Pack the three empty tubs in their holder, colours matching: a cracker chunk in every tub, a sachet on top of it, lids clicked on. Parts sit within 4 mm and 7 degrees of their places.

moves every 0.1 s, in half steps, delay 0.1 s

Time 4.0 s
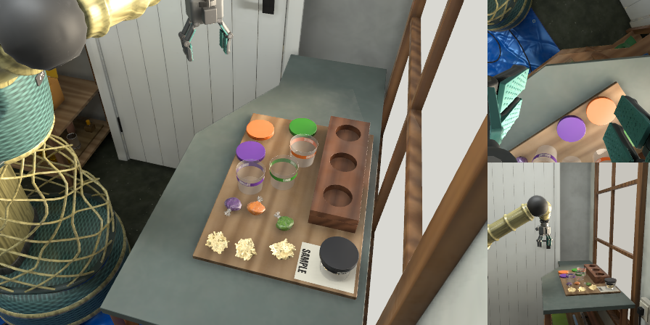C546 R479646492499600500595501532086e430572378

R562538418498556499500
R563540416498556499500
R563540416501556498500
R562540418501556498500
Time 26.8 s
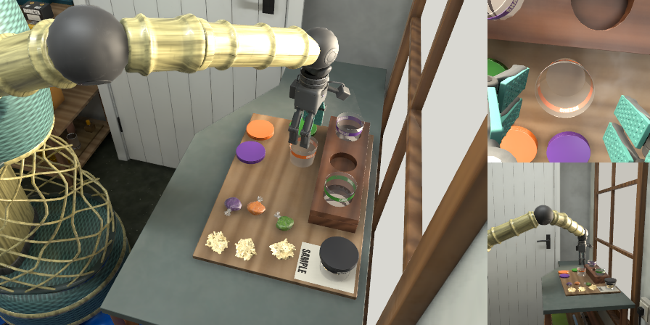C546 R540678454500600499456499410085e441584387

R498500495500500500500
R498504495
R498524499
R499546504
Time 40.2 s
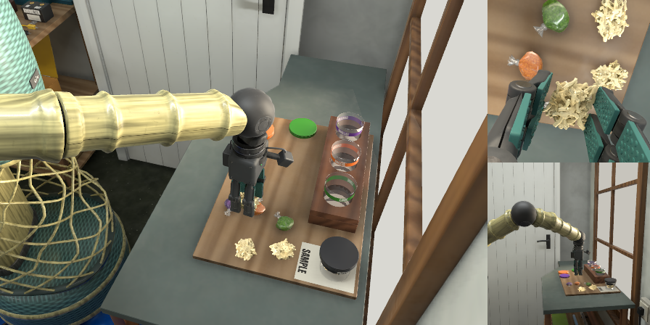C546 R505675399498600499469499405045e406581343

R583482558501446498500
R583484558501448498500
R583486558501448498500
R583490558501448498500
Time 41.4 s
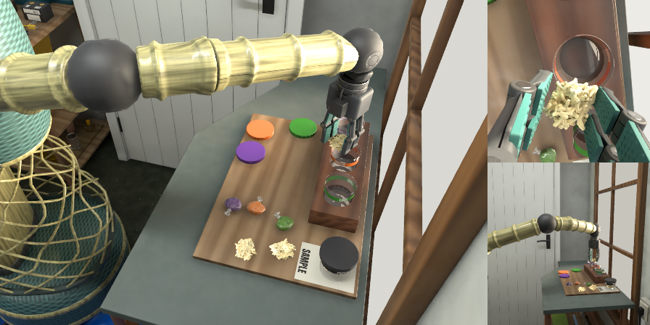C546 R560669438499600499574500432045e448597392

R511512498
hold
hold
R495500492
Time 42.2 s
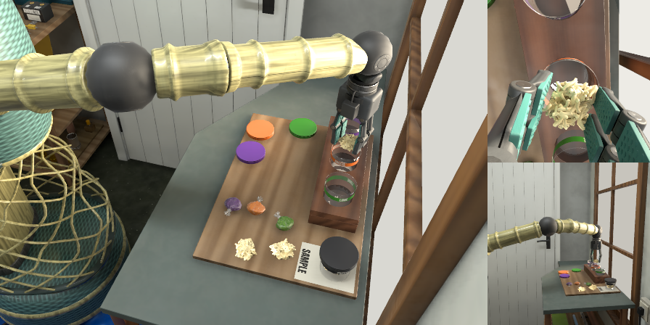C546 R564672440500600500579500438045e451601395

R500528506
R497524497
R493512491
hold
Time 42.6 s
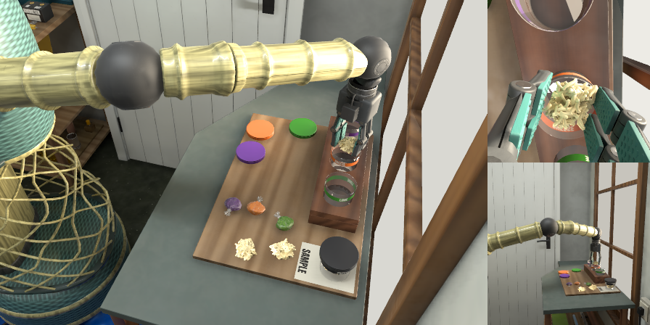C546 R566677443500600499579500438045e451603395

hold
R498502499
hold
R498502499500500500510
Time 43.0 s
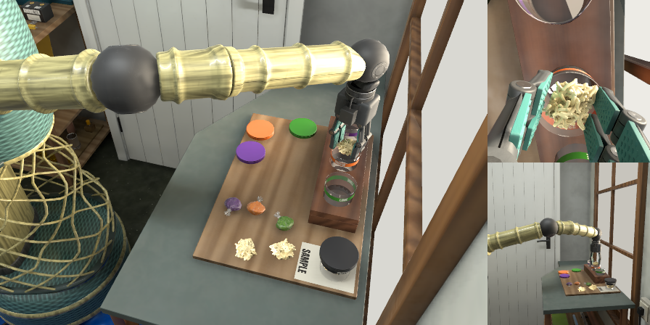C546 R565677442500600500579500438045e451603394

hold
hold
hold
hold
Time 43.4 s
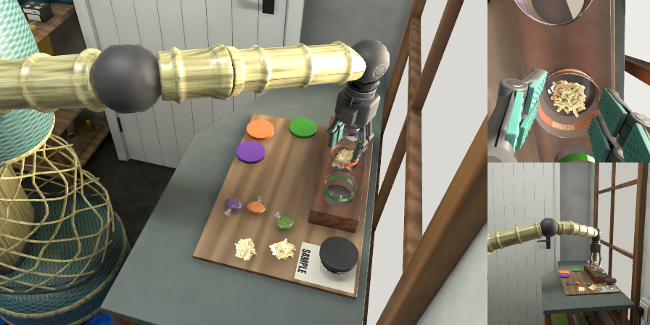C546 R565678442500600500579500438055e451603394

hold
hold
hold
hold
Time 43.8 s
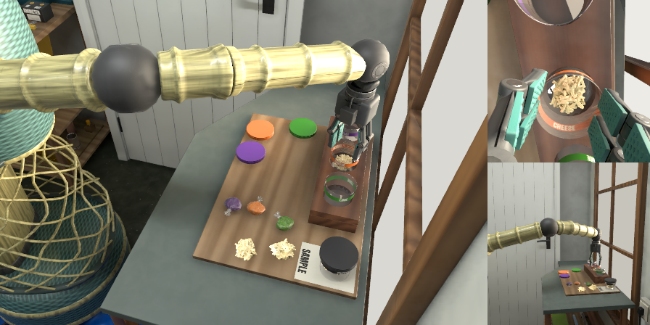C546 R565678442500600500579500438055e451603394

hold
hold
R497500497
R494500493
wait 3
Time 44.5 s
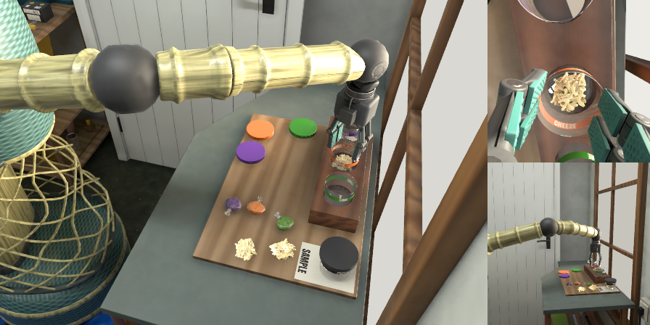C546 R564677441500600500579500438055e450602393

R490484486500502500503
R479468471500508500500
R461464443500516500500
R445476422500520500500
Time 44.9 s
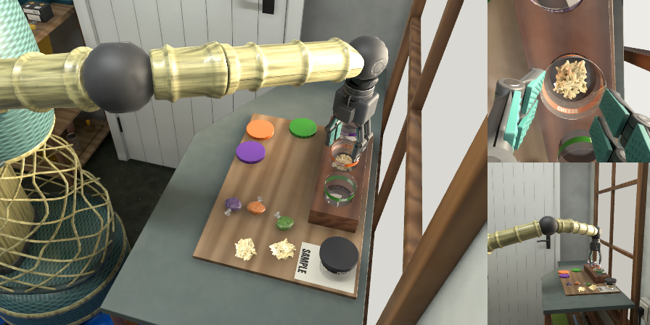C546 R561673438500600499576500435058e448600390

R439486410500526500500
R438492407500530500500
R438498409500530500500
R438502409501530503500
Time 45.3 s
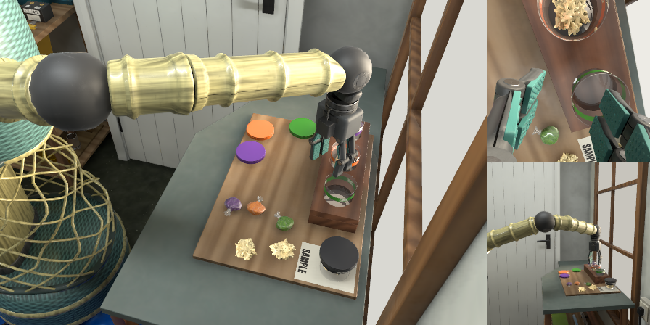C546 R549670419501600499562499421058e437593371

R436510406501530503500e463484456
R438514409499530502500
R440520414499530502500
R443528417499528502500
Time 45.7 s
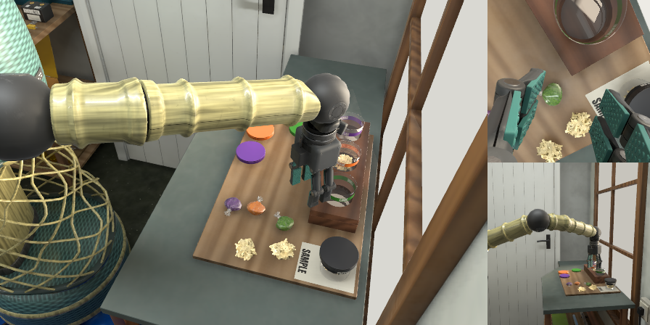C546 R535672399500600499543499410058e424590355

R447544423499526502500
R455554437499524502500
R473554464499518502500
R485548482499512502500
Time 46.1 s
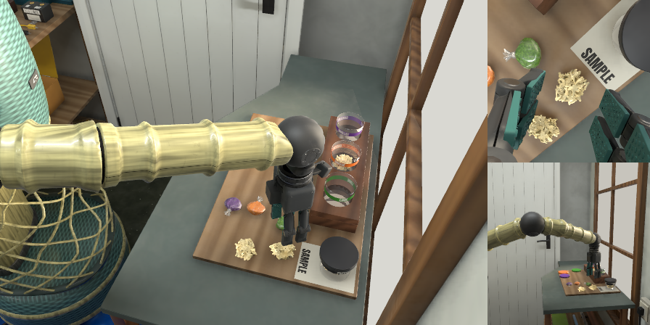C546 R524681382500600500524500403058e415593344

R491530488500506500500
hold
hold
hold
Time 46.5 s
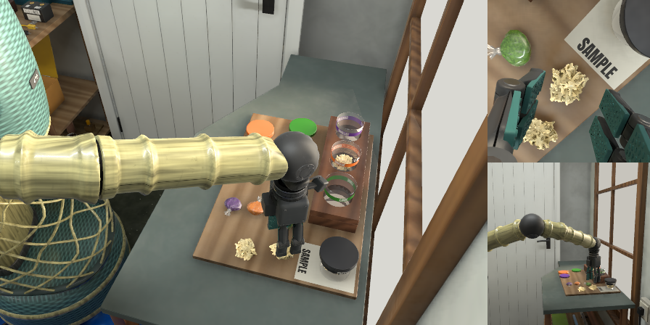C546 R522686380500600500521500402058e413595342

hold
hold
R502504501
hold
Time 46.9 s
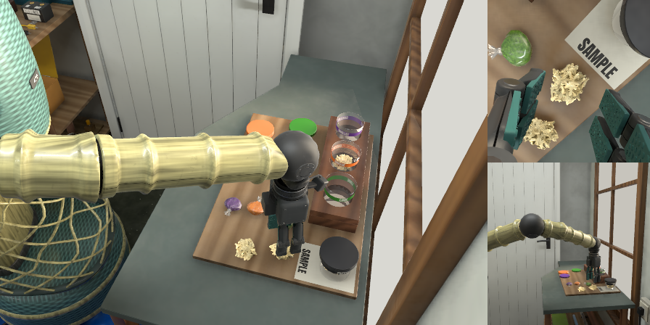C546 R522686381500600500521500402058e413595342

R502504501
hold
R500502500
hold
R502514501
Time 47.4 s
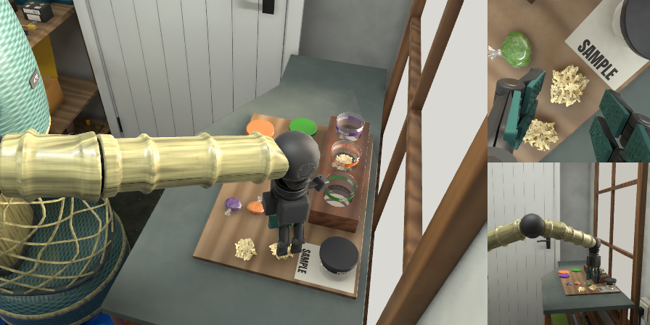C546 R523686381500600500521500402058e414595342

R502534501
R500548500
R500548500
R500540500
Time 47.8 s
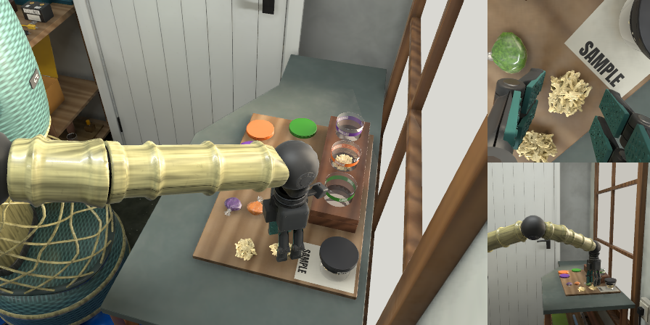C546 R523693381500600500521500402058e415597343

R500530500
R500518500
R500508500
hold
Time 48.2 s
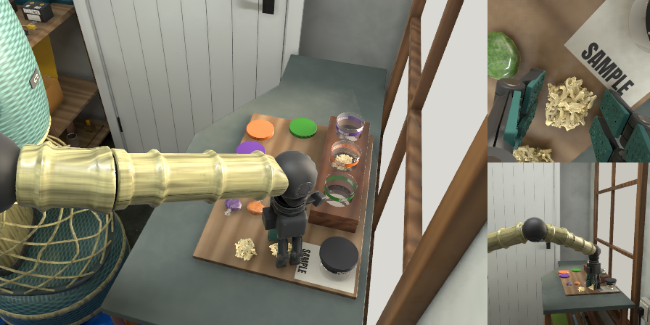C546 R523698381500600500521500402058e417600343

hold
R500502500500500500481
hold
hold
hold
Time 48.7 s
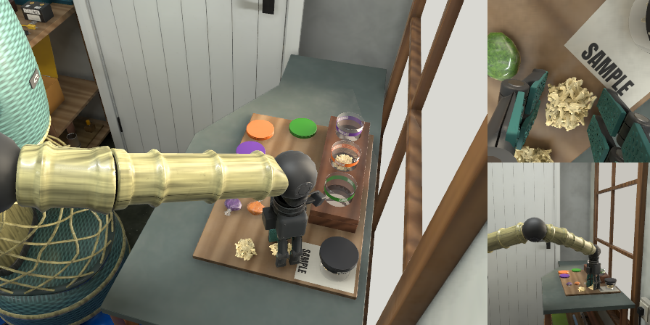C546 R523698381500600500521500402045e417600343

hold
hold
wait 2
R500484500
R502460501500496500500
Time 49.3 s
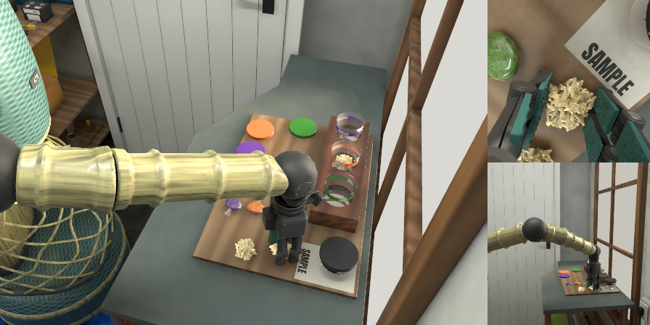C546 R523698381500600500521500402044e417600343

R511436510500484500500
R525424524500472500500
R541428540498458499500
R552436549498448499500
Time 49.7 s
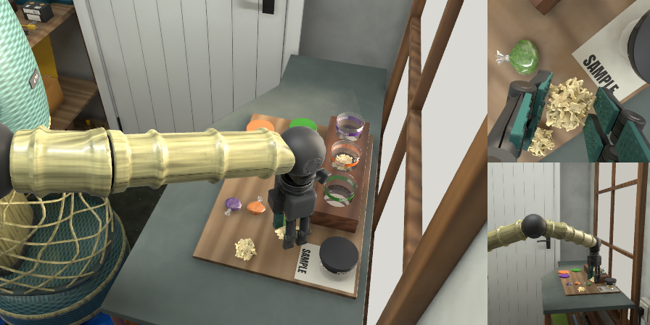C546 R527684384500600500535500406044e417596344

R558446556500444500500
R563456560500444500500
R567466561498444499500
R568474563498446499500
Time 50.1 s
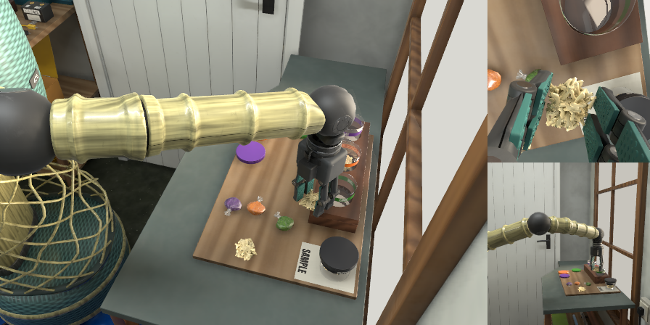C546 R540672397500600499570500429044e426594356

R568484565501446498500
R565496562501448498500
R548512543501460498500
R529524526498476499500
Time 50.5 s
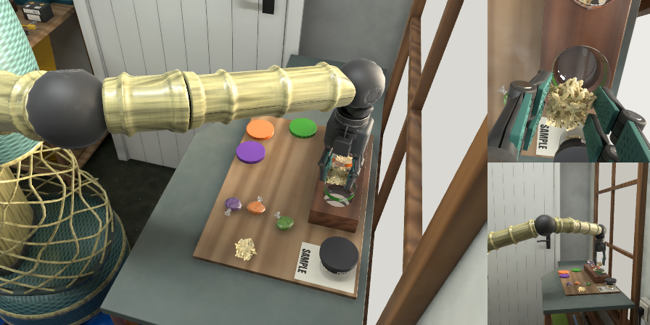C546 R554669411500600500592500462044e439597372

R512518509499488497500
R501506498501496498500
hold
R491498488
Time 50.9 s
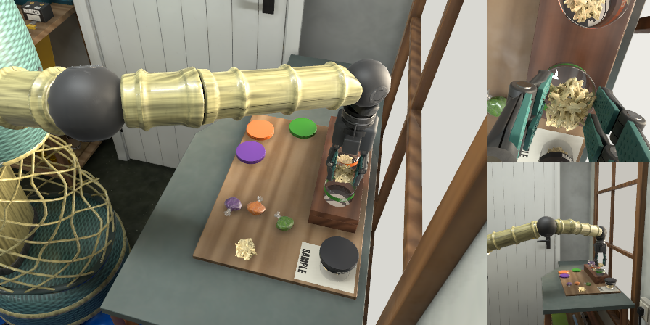C546 R558672414500600499595499469044e442600375

hold
hold
R489508483
R490522488
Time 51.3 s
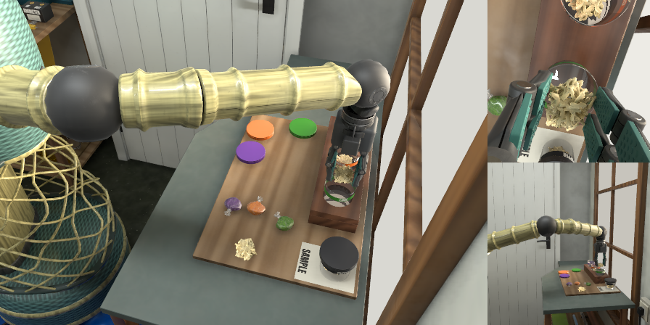C546 R557672413500600499595499469044e440599372

R494526493
R498520499
hold
R500506504
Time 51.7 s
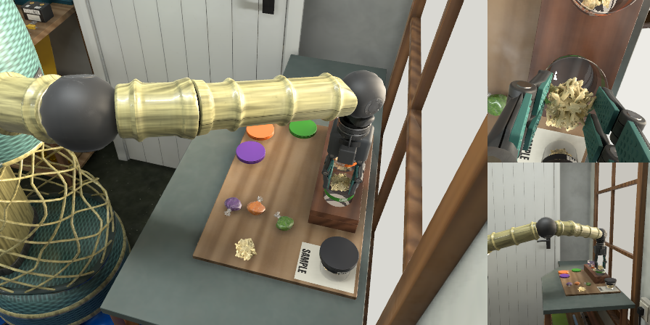C546 R555676411501600500595499469044e440601372

hold
hold
hold
R502502505
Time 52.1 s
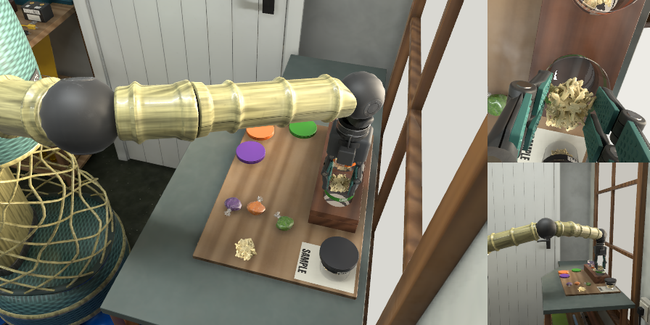C546 R555676411500600500595499469044e441602374

R502502507
R502500505
R501500503
hold
